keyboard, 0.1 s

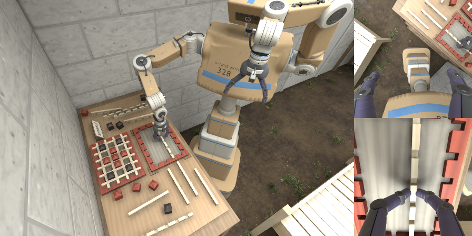R -79 874 657, 1 100 1, 88 -2 47, 6, tips 0 -11 145, 0 12 146. L 271 448 548, 0 100 0, -93 0 37, 126, tips 0 75 146, 0 -74 147. Base. Camera 1718, 1 73 69, 100 -1 0

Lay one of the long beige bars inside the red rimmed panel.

R> x6 thumb 0 -6 3 index 0 8 5
